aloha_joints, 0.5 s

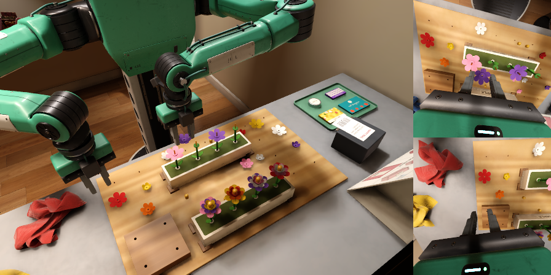R joints 95 60 -94 109 -88 90 -139, 549 -320 204, 0 0 -100, -15 99 0, 25. L joints 94 9 -94 99 93 -86 92, 495 -75 186, 0 0 -100, -4 100 0, 36. Torso joints 638. Base. Camera 1005 -261 709, -64 32 -70, 49 87 -5
[1.633, 0.161, -1.641, 1.726, 1.623, -1.505, 1.600, 0.32, 1.658, 1.043, -1.636, 1.904, -1.527, 1.567, -2.432, 0.23, 0.638, 0.000, 0.000, 0.000]

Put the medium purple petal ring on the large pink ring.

[1.606, 0.087, -1.651, 1.693, 1.595, -1.489, 1.603, 0.30, 1.658, 1.043, -1.636, 1.904, -1.527, 1.567, -2.431, 0.23, 0.638, 0.000, 0.000, 0.000]
